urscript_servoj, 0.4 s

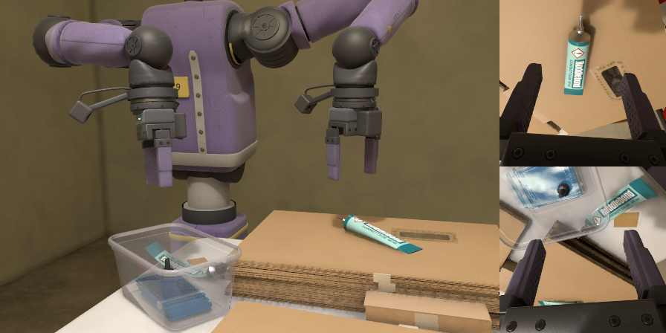R joints 94 -2 -95 77 -96 78 -55, 374 99 156, 10 8 -99, -71 -69 -13, 68. L joints 28 114 -48 128 95 -58 -103, 218 345 153, 0 0 -100, -82 58 0, 68. Torso joints 327. Camera 957 448 284, -93 -34 -17, -34 94 -2
servoj([1.6358, -0.0286, -1.6660, 1.3445, -1.6744, 1.3656, -0.9514]) # right
rq_move(0) # right
servoj([0.4895, 1.9949, -0.8437, 2.2303, 1.6522, -1.0082, -1.8028]) # left
rq_move(1) # left
set_torso([0.327])

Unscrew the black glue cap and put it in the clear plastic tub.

servoj([1.6359, -0.0336, -1.6652, 1.3356, -1.6726, 1.3671, -0.9556]) # right
servoj([0.5095, 2.0284, -0.8412, 2.2608, 1.6833, -1.0159, -1.8057]) # left
